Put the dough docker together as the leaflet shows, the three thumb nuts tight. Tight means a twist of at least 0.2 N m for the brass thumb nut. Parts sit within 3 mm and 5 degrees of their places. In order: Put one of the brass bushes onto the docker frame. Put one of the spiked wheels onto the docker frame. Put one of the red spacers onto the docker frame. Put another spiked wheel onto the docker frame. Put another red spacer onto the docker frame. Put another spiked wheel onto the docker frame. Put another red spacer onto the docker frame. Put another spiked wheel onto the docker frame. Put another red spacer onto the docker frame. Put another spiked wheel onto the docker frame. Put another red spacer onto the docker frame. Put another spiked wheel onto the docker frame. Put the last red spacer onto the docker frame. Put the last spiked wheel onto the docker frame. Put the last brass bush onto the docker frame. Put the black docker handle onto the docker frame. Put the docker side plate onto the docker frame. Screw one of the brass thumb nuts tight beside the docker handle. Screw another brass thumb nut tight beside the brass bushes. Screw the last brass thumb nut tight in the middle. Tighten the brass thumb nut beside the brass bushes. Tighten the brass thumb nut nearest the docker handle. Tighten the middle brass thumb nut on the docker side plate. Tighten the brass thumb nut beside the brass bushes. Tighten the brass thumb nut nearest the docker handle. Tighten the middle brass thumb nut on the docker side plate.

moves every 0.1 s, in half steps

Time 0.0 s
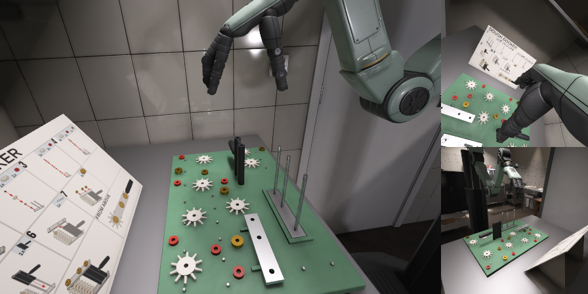C527 R514517356500600500400500500115t519487648i527625649m505626650r484626645e596528365

hold
R500494500
R500480500e500482500
R500466500e502466500
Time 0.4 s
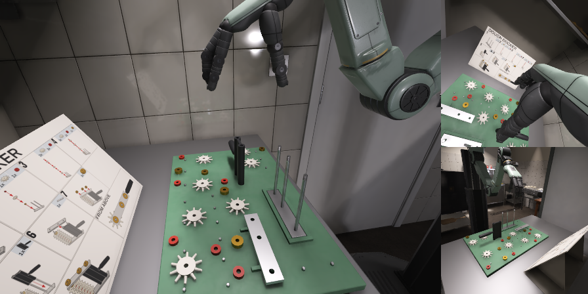C527 R514515356500600500400500500115t519487648i527625649m505626650r484626645e595527365

R502460500e502458500
R502466500e502464500
R500478500e502478500
hold
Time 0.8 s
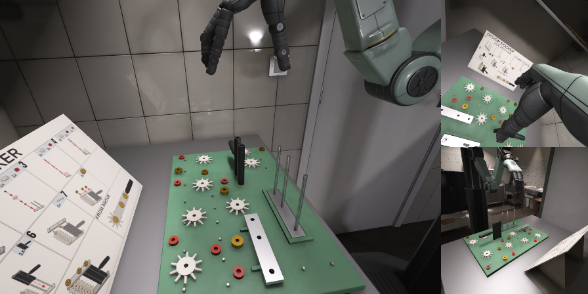C527 R514508356500600500400500500115t519487648i527625649m505626650r484626645e596519365

hold
hold
hold
hold
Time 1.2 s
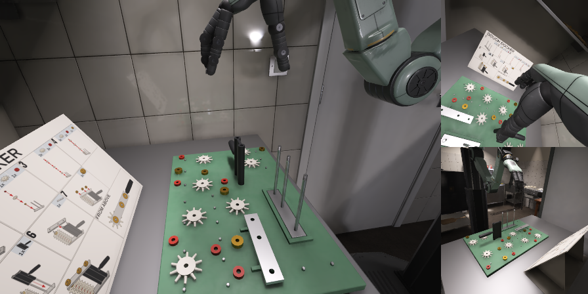C527 R514508356500600500400500500115t519487648i527625649m505626650r484626645e596519365

B504500500
B514500500
B527500500
B539500500
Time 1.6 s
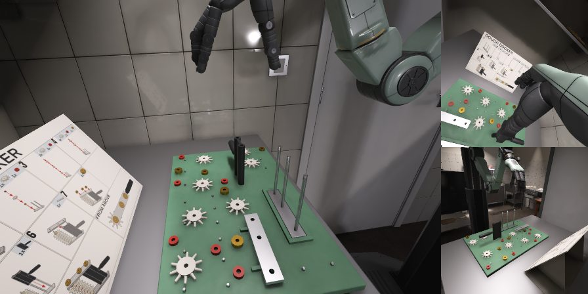C527 R507507356499600500400499500115t519487648i527625649m505626650r484626645e590519365

B547500500
B549500500
B545500500
B536500500
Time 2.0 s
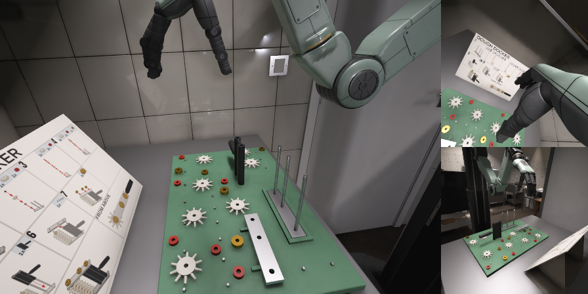C527 R486509357500600500400500500115t519487648i527625649m505626650r484626645e569519366

B523500500
B510500500
hold
hold
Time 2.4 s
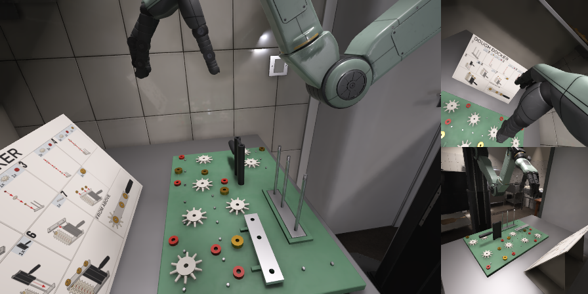C527 R481508357500600500400500500115t519487648i527625649m505626650r484626645e563519366

hold
hold
hold
Rm500499500
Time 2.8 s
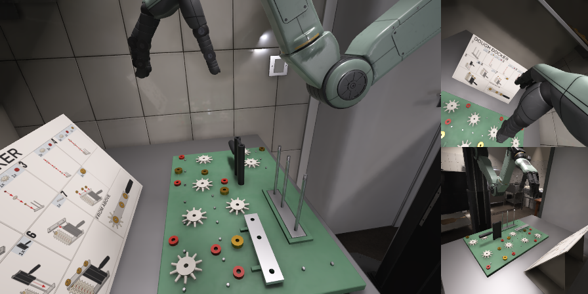C527 R481508357500600500400500500115t519487648i527625649m505626650r484626645e563519366

Ri497500500m500482500r500490501
Ri495500500m500452485r500456495
Ri494500499m502436458r502427464
Ri495500499m503450444r503439441
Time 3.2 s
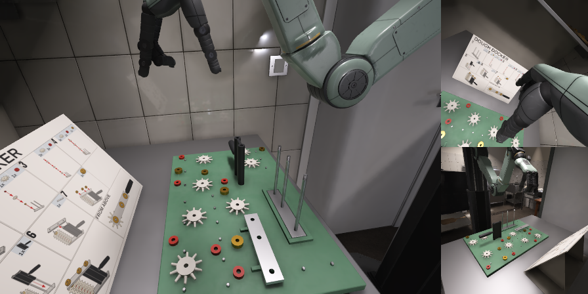C527 R481508357500600500400500500093t519487647i522623649m505575632r484577637e563519366

Ri497502499m503477458r503471448
Rr501495473
Rr500500490
Rm500500498r500500494
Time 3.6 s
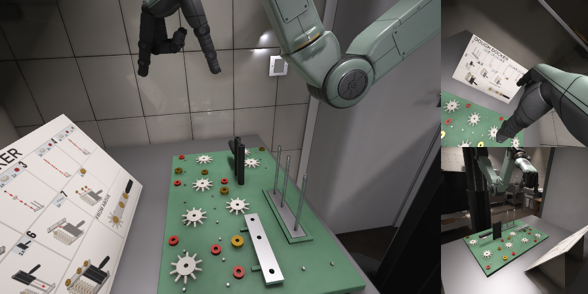C527 R481508357500600500400500500082t520487647i520625648m508552590r486548582e563519366

R506502508500502500500t500503501i500496501
R516506524498504500500t500507501i500492501r500500498
R530520544496510502500t500510501i500490501
R544538562494518504500t500510500i500492499
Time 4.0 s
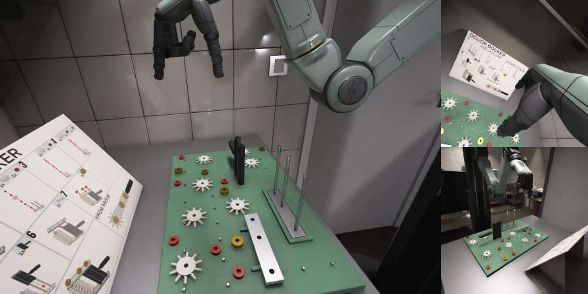C527 R486511363499600498400499506067t520496649i520613651m508552589r486548580e566522368

R552554570492526504500t500510500
R554562574492530504500t500510500i500495499
R552566574492532502500t500510500i500493500
R552566574490534504500t500510496i500490496
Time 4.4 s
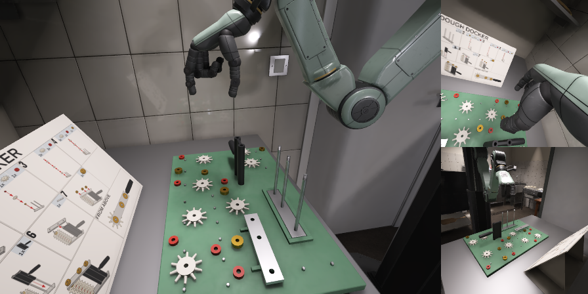C527 R496523377495600493403497526053t520507649i520606650m508552589r486548580e581535375

R552566574490534504500t500511489i500489490
R554566574490534504500t501510484i501490485
R554564574490536504500t501506487i502491485
R554566574490536504500t502506490i502492491
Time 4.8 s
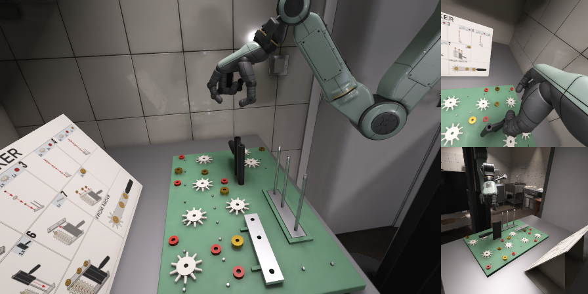C527 R507537394488598486414497551032t521520634i521591634m508552589r486548580e600545379

R554566572490534504500t501508495
R554566572492532504500t501505497
R554566572492530504500t500502499i500496499
R554566572492528504500i500497500
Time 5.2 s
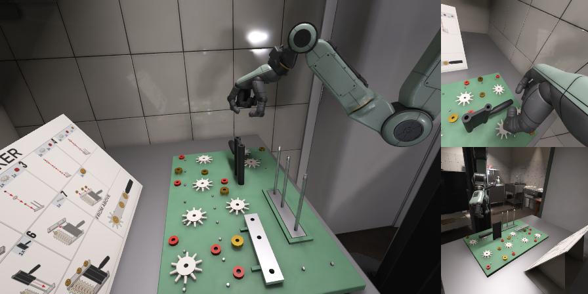C527 R519552410481597482429499570023t522527629i522585630m508552589r486548580e618551379

R554566574494522504500t500502500
R552568572498514502500t500501500i500499500
R552568570t501507498i501493497m500500498r500501498
R550568570t500502500i500499500m499500500r500501500
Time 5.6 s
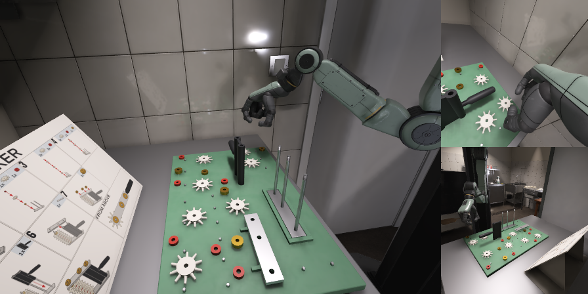C527 R531569428477595481437500578016t522531628i523579629m508552588r486549579e631553377

R546564566t500503499i500497499m500500499r500500499
R540560556t500499501i500503501m500500501r500499501
R528552538i500502501
R514540520m500500501r500500501
